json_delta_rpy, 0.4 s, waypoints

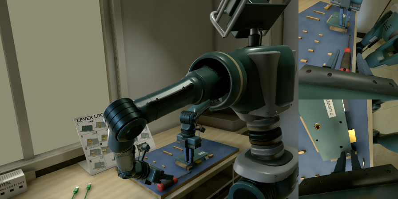R 302 56 56, 1 0 -100, -100 -2 -1, 16. L 258 255 77, 0 -87 -49, -100 0 0, 50. Base. Camera -350 806 550, 76 -62 -19, -64 -77 -7

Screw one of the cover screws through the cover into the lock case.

{"right": {"position": {"x": 0.6, "y": -0.5, "z": -0.3}, "rotation": {"roll": 0.2, "pitch": 0.2, "yaw": 52.2}}, "left": {"position": {"x": 0.1, "y": -0.1, "z": -0.1}, "rotation": {"roll": 0.3, "pitch": 0.1, "yaw": 0.0}}, "base": {"forward": -0.5, "left": 0.4, "turn_left": 0.0}}
